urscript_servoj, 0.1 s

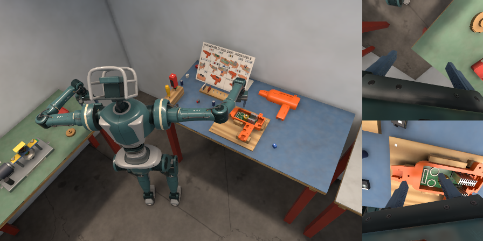R joints 54 102 -65 80 -81 81 -15, 288 -662 122, 0 0 -100, -11 -99 0, 68. L joints 132 97 -124 130 -89 98 -146, 299 386 154, 1 0 -100, 1 100 0, 110. Torso joints 425. Base. Camera -830 -514 1471, 59 14 -80, 7 -99 -12
servoj([0.9441, 1.7772, -1.1384, 1.3942, -1.4207, 1.4104, -0.2581]) # right
rq_move(97) # right
servoj([2.3004, 1.6919, -2.1727, 2.2694, -1.5578, 1.7096, -2.5469]) # left
rq_move(0) # left
set_torso([0.425])
set_base([0.000, 0.000, 0.0000])

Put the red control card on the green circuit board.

servoj([0.9472, 1.6883, -1.0670, 1.4338, -1.4883, 1.4632, -0.2984]) # right
